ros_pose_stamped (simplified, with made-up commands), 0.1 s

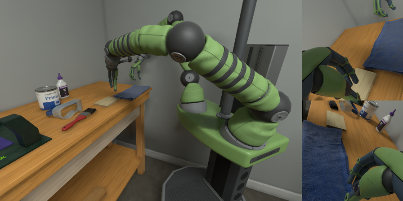R 287 -663 1043, -5 3 -100, 96 27 -4, 41, tips 15 13 146, 23 69 144, 6 69 144. L 533 -316 1086, 1 -10 -99, -8 99 -10, 41, tips 15 -12 146, 23 -69 144, 6 -69 144. Camera 639 517 1324, -35 -86 -37, -93 38 1
right_pose: {position: {x: 0.2867, y: -0.6627, z: 1.0434}, orientation: {x: -0.605, y: -0.796, z: 0.003, w: 0.032}}
right_gripper: {position: 0.0409}
right_thumb: {thumb_x: 0.0149, thumb_y: 0.0129, thumb_z: 0.1463}
right_index: {index_x: 0.0233, index_y: 0.0690, index_z: 0.1435}
right_middle: {middle_x: 0.0064, middle_y: 0.0688, middle_z: 0.1436}
left_pose: {position: {x: 0.5325, y: -0.3160, z: 1.0861}, orientation: {x: -0.040, y: 0.998, z: -0.050, w: 0.004}}
left_gripper: {position: 0.0414}
left_thumb: {thumb_x: 0.0147, thumb_y: -0.0124, thumb_z: 0.1465}
left_index: {index_x: 0.0232, index_y: -0.0686, index_z: 0.1435}
left_middle: {middle_x: 0.0062, middle_y: -0.0690, middle_z: 0.1440}

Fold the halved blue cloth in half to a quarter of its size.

right_pose: {position: {x: 0.2786, y: -0.6645, z: 1.0456}, orientation: {x: -0.514, y: -0.857, z: -0.006, w: 0.017}}
right_gripper: {position: 0.0410}
right_thumb: {thumb_x: 0.0149, thumb_y: 0.0121, thumb_z: 0.1464}
right_index: {index_x: 0.0232, index_y: 0.0689, index_z: 0.1435}
right_middle: {middle_x: 0.0063, middle_y: 0.0681, middle_z: 0.1434}
left_pose: {position: {x: 0.5326, y: -0.3149, z: 1.0864}, orientation: {x: -0.035, y: 0.998, z: -0.049, w: 0.003}}
left_gripper: {position: 0.0412}
left_index: {index_x: 0.0232, index_y: -0.0690, index_z: 0.1437}
left_middle: {middle_x: 0.0061, middle_y: -0.0686, middle_z: 0.1437}
